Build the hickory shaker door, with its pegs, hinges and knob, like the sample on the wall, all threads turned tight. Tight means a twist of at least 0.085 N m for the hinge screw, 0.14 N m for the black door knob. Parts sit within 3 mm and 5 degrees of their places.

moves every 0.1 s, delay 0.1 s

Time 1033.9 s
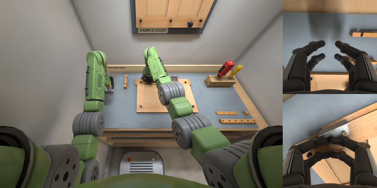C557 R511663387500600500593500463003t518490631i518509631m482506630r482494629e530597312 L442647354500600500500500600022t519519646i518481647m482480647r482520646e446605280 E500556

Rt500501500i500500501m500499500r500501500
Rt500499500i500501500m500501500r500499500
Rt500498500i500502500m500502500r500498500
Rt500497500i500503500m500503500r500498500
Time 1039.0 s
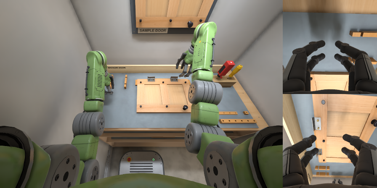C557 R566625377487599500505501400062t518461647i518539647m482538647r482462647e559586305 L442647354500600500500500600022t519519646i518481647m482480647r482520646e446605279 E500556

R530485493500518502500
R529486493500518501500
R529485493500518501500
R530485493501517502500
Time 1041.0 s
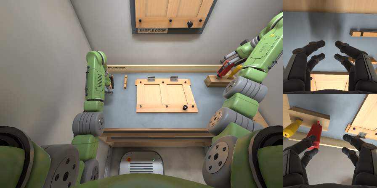C557 R630607376492596526404500472062t518461647i518539647m482539647r482461646e595583304 L442647354500600500500500600022t519519646i518481647m482480647r482520646e445605279 E500556

R521499502502514500500
R515499501501511500500
R507498500501506499500
R501498499
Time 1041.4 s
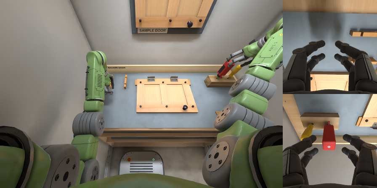C557 R642607378498595530400499497062t518461647i518539647m482539647r482461646e598579305 L442647354500600500500500600022t519519646i518481647m482480647r482520646e445605280 E500556

hold
hold
hold
hold
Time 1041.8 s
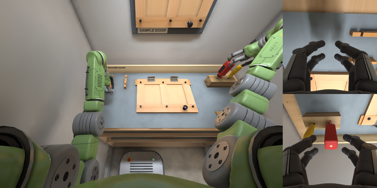C557 R643607378500595530400500499062t518461647i518539647m482539647r482461646e598580304 L442647354500600500500500600022t519519646i518481647m482480647r482520646e445605280 E500556

R498499499
R497499499
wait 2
R498498498
hold
R498502499
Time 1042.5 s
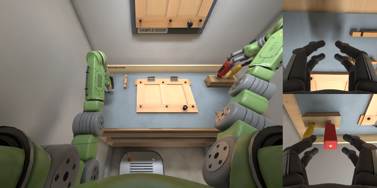C557 R643607378500595530400500499062t518461647i518539647m482539647r482461646e598580304 L442647354500600500500500600022t519519646i518481647m482480647r482520646e445605279 E500556

R497511502
R497520505
R498525507
R499527508
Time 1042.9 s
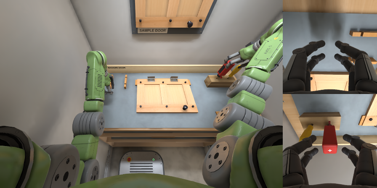C557 R642614380500595530400500499062t518461647i518539647m482539647r482461646e598582305 L442647354500600500500500600022t519519646i518481647m482480647r482520646e445605280 E500556

R499528508501500500500
R498526507
R498523506
R498517504
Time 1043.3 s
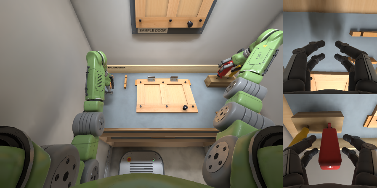C557 R642626384499595531400500498062t518461647i518539647m482539647r482461646e596585305 L442647354500600500500500600022t519519646i518481647m482480647r482520646e445605279 E500556

R499508502
hold
hold
Rt500505500i500496500m500496500r500504500
Ri500495500m500495500r500505500
